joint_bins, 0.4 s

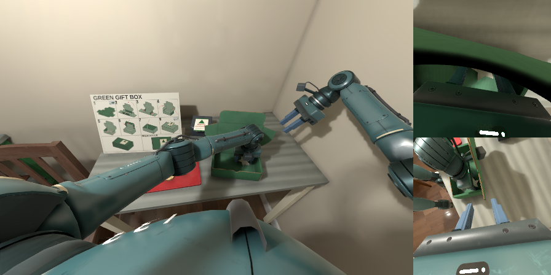R joints 71 29 -50 52 88 -96 -77, 598 -208 1000, -6 50 -86, 100 9 -1, 40. L joints 61 -14 -74 37 49 -75 56, 542 -77 800, 14 -1 -99, 9 -100 2, 58. Torso joints 435. Base. Head 12 45. Camera 109 17 1365, 69 15 -71, 21 -98 0

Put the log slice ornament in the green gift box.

128 128 128 128 128 128 128 94 132 131 122 135 135 126 132 157 129 128 128 128 128 128
